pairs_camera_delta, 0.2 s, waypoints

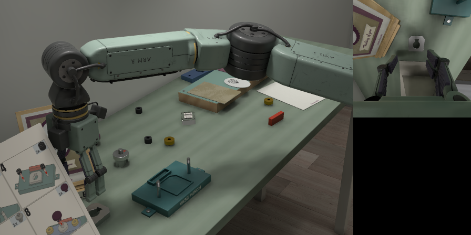R -189 128 966, 1 89 45, 83 24 -50, 69. Base. Camera 660, -4 -87 -48

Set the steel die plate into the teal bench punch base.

position x=+0 y=+1 z=+1 rotation rx=+0.0 ry=-0.1 rz=+0.1 | base forward=+0 left=+0 turn_left=+0.0
